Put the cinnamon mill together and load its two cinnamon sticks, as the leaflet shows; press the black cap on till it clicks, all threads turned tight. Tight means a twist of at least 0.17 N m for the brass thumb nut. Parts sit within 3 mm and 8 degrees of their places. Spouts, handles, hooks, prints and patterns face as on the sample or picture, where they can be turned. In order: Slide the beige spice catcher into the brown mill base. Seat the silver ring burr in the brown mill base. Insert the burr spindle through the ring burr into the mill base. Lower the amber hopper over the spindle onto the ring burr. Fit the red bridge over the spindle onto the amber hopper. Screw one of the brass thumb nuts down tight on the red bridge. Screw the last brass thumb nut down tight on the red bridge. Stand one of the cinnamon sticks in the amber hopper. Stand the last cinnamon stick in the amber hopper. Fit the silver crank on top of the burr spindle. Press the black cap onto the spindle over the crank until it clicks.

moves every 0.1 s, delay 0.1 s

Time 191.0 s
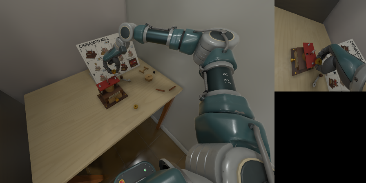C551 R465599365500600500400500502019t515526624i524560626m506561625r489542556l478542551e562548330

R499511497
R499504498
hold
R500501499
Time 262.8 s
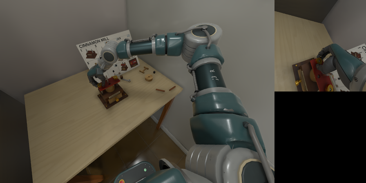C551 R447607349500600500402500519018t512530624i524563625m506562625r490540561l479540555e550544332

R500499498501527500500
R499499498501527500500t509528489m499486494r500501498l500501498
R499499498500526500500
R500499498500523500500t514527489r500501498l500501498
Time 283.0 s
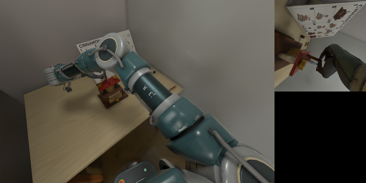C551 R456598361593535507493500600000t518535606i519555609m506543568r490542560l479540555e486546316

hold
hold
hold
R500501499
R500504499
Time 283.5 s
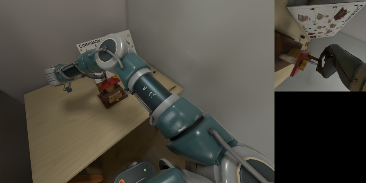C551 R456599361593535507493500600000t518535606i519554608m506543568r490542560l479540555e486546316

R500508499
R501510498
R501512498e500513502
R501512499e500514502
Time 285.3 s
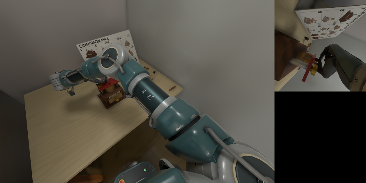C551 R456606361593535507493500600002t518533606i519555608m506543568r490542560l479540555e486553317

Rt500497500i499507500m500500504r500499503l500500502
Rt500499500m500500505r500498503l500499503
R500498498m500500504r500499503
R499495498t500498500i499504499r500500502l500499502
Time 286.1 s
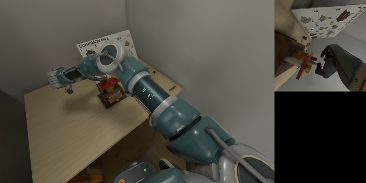C551 R455601361593535507493500600012t517528606i517566607m506543574r490540566l478539559e486550316

R496461498500495502500e508473500
R499457498499488505500e523467508
R501456496498481508500e538467515
R503455496496474511500e552464517
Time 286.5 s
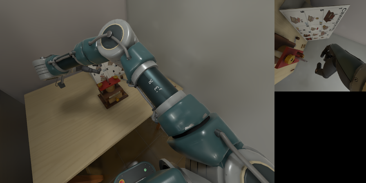C551 R454583360588542521477501597012t518528606i517566607m506543574r490540566l478539560e495535319

R503455496495469513500e560462514
R504455496493466513500e566464511
R505457495491465512500e570473508
R509466496489465511500e576492510
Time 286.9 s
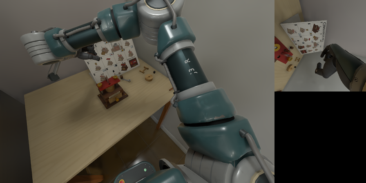C551 R454566360562559552435501576012t518528606i517566607m506543574r490540566l478539560e520521324

R516477498488465510500e581509511
R526495501487465508500e587523509
R536510502486465507500e590533502
R543525503484465505500e589543494
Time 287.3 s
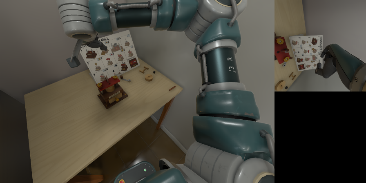C551 R462562361525574563407501536012t518528606i517566607m506543574r490540566l478539560e555527327

R547532503484465503500e582545485
R547535504484466501500
R546535505485467500500
R544535506485467498500e534530485
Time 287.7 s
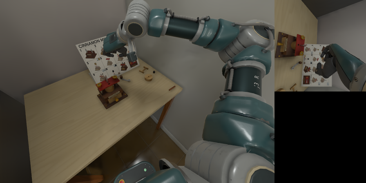C551 R477573362498585553400502494012t518528606i517566607m506543574r490540566l478539560e577540322

R545536506485467497500e521524490
R545536506485466495500
R546536505485465493500
R545536505486464491500
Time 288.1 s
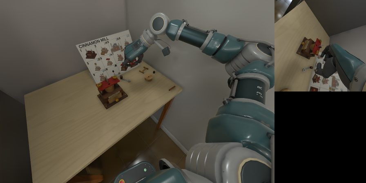C551 R497589364482594528417501444012t518528606i517566607m506543574r490540566l478539560e587552318

R545537504487464489500
R545537504489464488500e475506516
R545537503491464486500
R545536503493464485500
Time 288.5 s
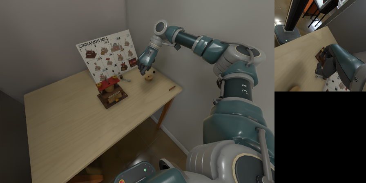C551 R516603366488599507455501411012t518528606i517566607m506543574r490540566l478539560e579554323

R545537502494464484500
R545537502496464483500
R545537502498464483500e485506507
R545537501501464483500e492498503
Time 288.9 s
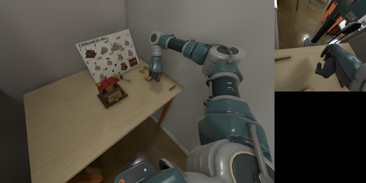C551 R535618368507600501503501400012t518528606i517566607m506543574r490540566l478539560e572558327

R545536500503464483500e500499500
R543534500504467485500e505502498
R538530500504471487500
R528522499504478490500
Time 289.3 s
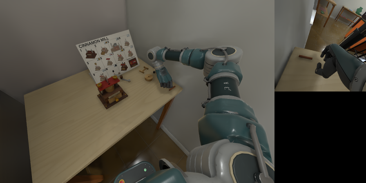C551 R552632369523596514548501412012t518528606i517566607m506543574r490540566l478539560e574558326

R517514498503486494500
R509507499502492497500
R504503499502496498500
R502501499
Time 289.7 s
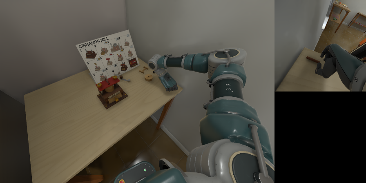C551 R557637369526594521560501420012t518528606i517566607m506543574r490540566l478539560e577559325

hold
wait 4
R499499498
hold
hold
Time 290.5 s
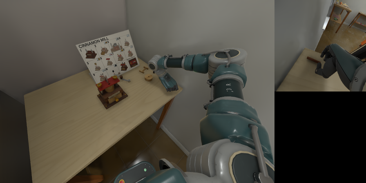C551 R558637369527594521560501420012t518528606i517566607m506543574r490540566l478539560e577559325

R499500499
R499502499
R499505498
R500509498
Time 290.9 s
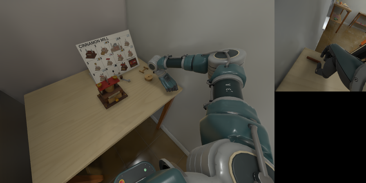C551 R558637369527594521560501420012t518528606i517566607m506543574r490540566l478539560e576559325

R500512498
R500512498
R499511499
R499508499
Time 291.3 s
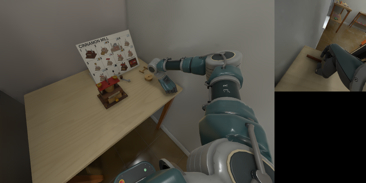C551 R558643369527594521560501420012t518528606i517566607m506543574r490540566l478539560e575562325

R499505499
hold
R500500498
hold
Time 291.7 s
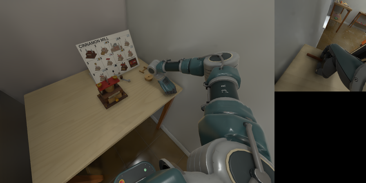C551 R558644369527594521560501420012t518528606i517566607m506543574r490540566l478539560e575563326

hold
Rt500503500i500498500
Rt500505500i501496500
Ri501496500
Ri501495500
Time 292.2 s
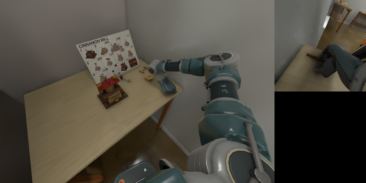C551 R558644369527594521560501420006t518532606i518563607m506543574r490540566l478539560e575563325

Ri500496500
Rt500501500i500496500
Rt500502500i500496500
Rt500503500i501495500
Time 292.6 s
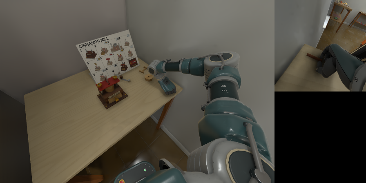C551 R558644369527594521560501420002t518534606i518558608m507543574r490540566l478539560e575563325

Rt500503500i501495500
Rt500500499i500499499m500500499
Rt500502498i500499498m500500497r500500497l501500497
hold
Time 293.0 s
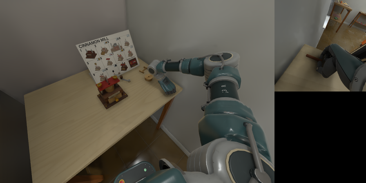C551 R558644369527594521560501420001t518534606i519556608m507543574r490540566l478539559e575563325

Rt500504499i500497499m500500497r500500497
Rt500502500m500500497r500500497l500500498
Rm500500497r500501498l500501498
Ri500498499
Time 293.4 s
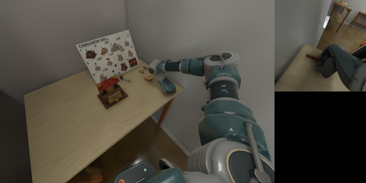C551 R558644369527594521560501420000t518535606i519556608m507543570r490540561l479539556e575563325

R500498499
R499497499
R499493499499500500500
R497488499498500502500
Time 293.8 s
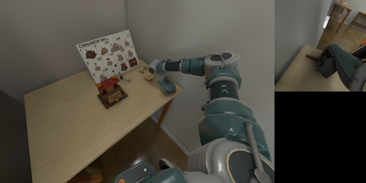C551 R558643369527594521560500420000t518535606i519556607m507543568r490541561l479540555e575562325

R490479498496502506500
R482472497492504511500
R472465497488507517500
R464461497484509522500
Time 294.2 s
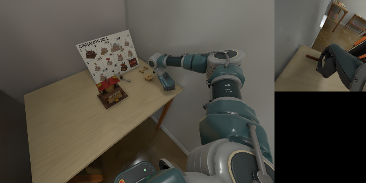C551 R551633368514599509556500417000t518535606i519556607m507543568r490541561l479540555e575559325

R458459496483511527500e489491505
R456460495483511530500t501503499e490493505
R455460493484512531500i501497499m500501499r500501499e492495504
R454462492485512532500l500500499e495498502
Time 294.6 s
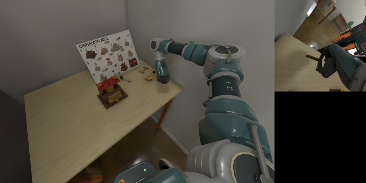C551 R534618366479597489545499411000t518535606i519556608m507543568r490541561l479540555e573557326

R455462493486512532500m500500499e497501501
R456462494487512533500m500500499r499500499e499505501
R455464493488512534500e504515499
R455466492489512533500
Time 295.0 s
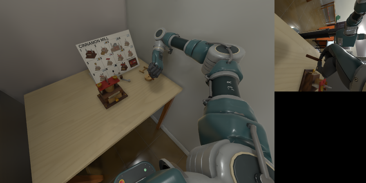C551 R512600363432570478528498404000t518535606i519556608m507544567r490541559l478540554e573558327

R460471492491510529500
R467476493494509525500e506532495
R478485494496506517500e505530494
R489493496498504510500e502521497
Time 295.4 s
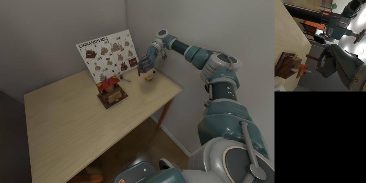C551 R498589361410540482518496402000t518535606i519556608m507544567r490541559l478540554e575568325

R494496497e500511498
R496499497500501502500i500498499
Rm500500501r500500501
R498500498500500501500l501500501
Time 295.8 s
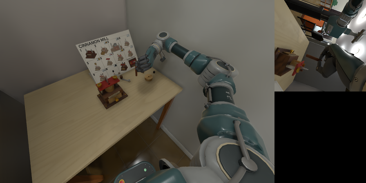C551 R496588360408536484516496401000t518535606i519556608m507544567r490541560l478540554e576571324

Rt500502499e498505500
hold
R500499499
hold
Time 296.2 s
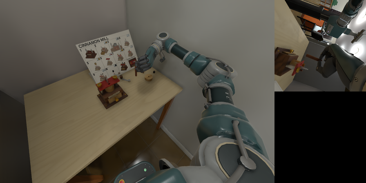C551 R496588360408536483516496401000t518535606i519556608m507544567r490541560l479540555e575572324

R499499498500501500500
R493501497500504500500e501506499
R486502495500507500500e503513496
R473504492500513500500e508516492
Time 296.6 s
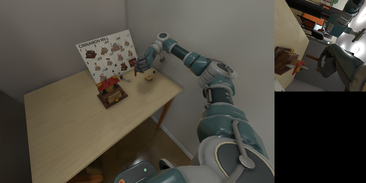C551 R494588360408536486513496401000t518535606i519556608m507544567r490541560l479540555e576573324

R461507489501520500500e512521488
R449508487501526500500e511527486
R442509486502530500500e506533486
R442509486502529501500
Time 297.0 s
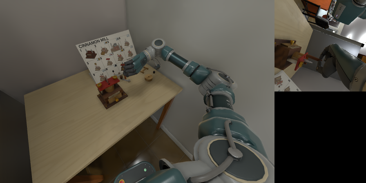C551 R478591358408536514484497401000t518535606i519556608m507544567r490541560l479540555e579581320

R447509487501526501500
R460508490501520501500t500503499i500497499
R473507492501514501500m500500499r500500499l500500499
R486505495501508501500i500497498
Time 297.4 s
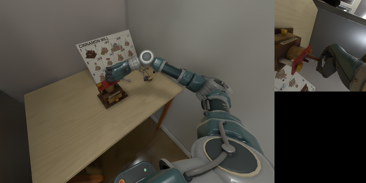C551 R458595355418535545451498413000t518536606i519556608m507544567r490541560l479540555e579588318

R494503497
hold
R499501498m500500501
hold
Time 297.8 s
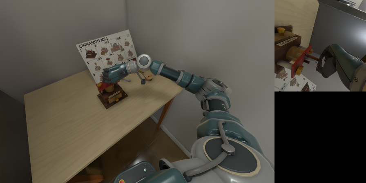C551 R457596354419534548449498414000t518536606i519556608m507544567r490541560l478540554e579588318

Rr500500501l501500501
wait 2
R500500499
R500501499
R499502499
R499503499
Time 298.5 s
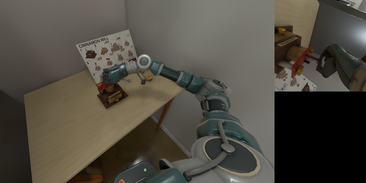C551 R457596354419534548449498414000t518536606i519556608m507544567r490541561l479540555e579589318

R499503498
R500503498
R500502499
R500501499
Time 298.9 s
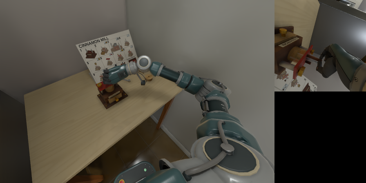C551 R457598354419534548449498414000t518536606i519556608m507544567r490541561l479540555e579589317

R499500499
hold
hold
R499501498
R499504498
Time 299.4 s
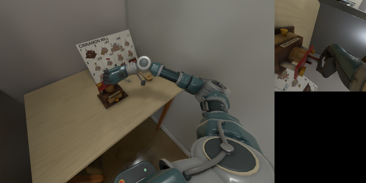C551 R457598354419534548449498414000t518536606i519556608m507544567r490541561l479540555e579590317

R499508498
R500511499
R500513499
R500513499
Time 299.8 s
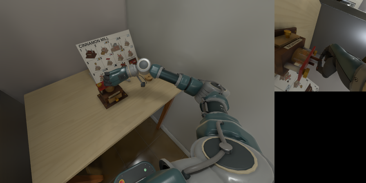C551 R457602354419534548449498414000t518536606i519556608m507544567r490541561l479540555e578591317

R499510498e500501499
R499506498e500499500
R499503499
hold
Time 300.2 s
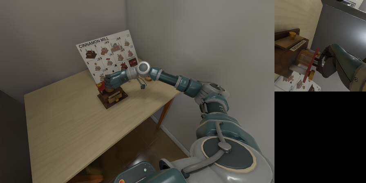C551 R457606355419534548449498414000t518536606i519556608m507544567r490541561l479540555e578593316

hold
hold
Rt500501499i500499499
R500498498t500499500i500499500
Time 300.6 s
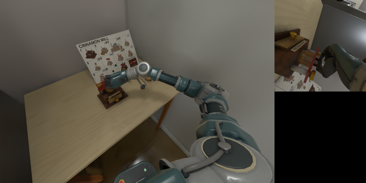C551 R457606355419534548449498414000t518536606i519556608m507544567r490541561l479540555e578593316

Ri500501500
R500498499t500498500i500502500
R499498499t500497501i500503500
R499497499t500496501i499506500m500500502r500500501l500500501
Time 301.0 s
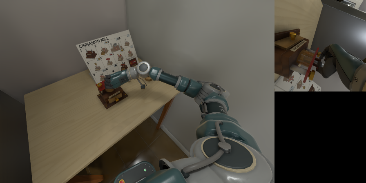C551 R457606355419534548449498414002t518534606i519557608m507544568r490541561l479540555e579592316

R500496498t500498500m500499504r500499503l500499502
R501493497m500500505l500499503
R503485496r500499503
R504476496r500500502l500500502
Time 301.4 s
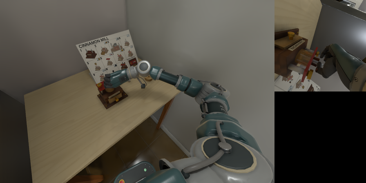C551 R457604354419534548449498414007t518531607i518563608m507544572r490540563l478539557e579592316

R504471497m499500502r500500502
R502471497
R501477498l501500501
R500485498
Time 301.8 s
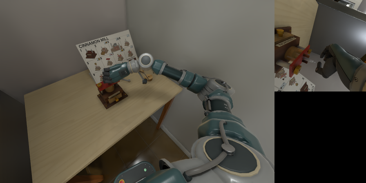C551 R459593353419534548449498414007t518531606i518563608m506544574r490540566l478539559e580587317

R499493498
hold
R499499499
hold
hold
